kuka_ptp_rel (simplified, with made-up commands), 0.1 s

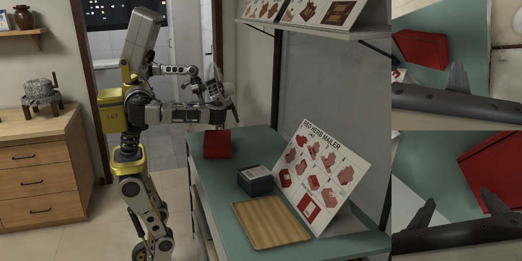R joints 83 10 -81 92 62 -99 20, 479 10 185, 34 -8 -94, -79 52 -33, 89. L joints 108 80 -109 106 110 -71 -6, 417 325 191, 14 -39 -91, 50 82 -27, 0. Torso joints 463. Base. Camera 51 -1357 754, 17 90 -39, 98 -21 -6

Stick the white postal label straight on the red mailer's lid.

R: PTP_REL {A1 -0.83, A2 4.23, A3 1.30, A4 1.37, A5 0.44, A6 0.50, A7 0.27}
R: GRIP(104.8)
